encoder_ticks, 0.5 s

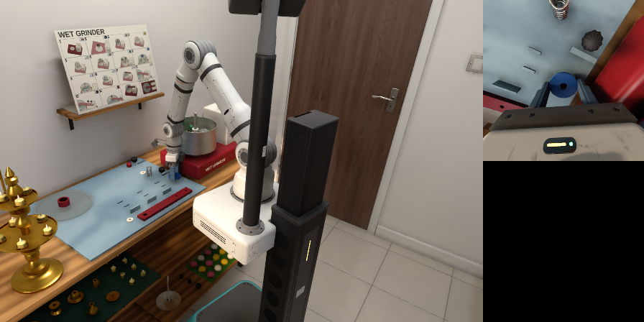R joints -4 40 120 0 20 -37, 509 35 814, 0 0 -100, 66 -75 0, 55. Torso joints 522. Base. Camera -656 809 1611, 62 -64 -46, -69 -72 6
1997,2507,3410,2049,2276,1629,55,522,0,0,2048

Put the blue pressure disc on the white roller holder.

1996,2338,3414,2049,2441,1631,45,522,0,0,2048
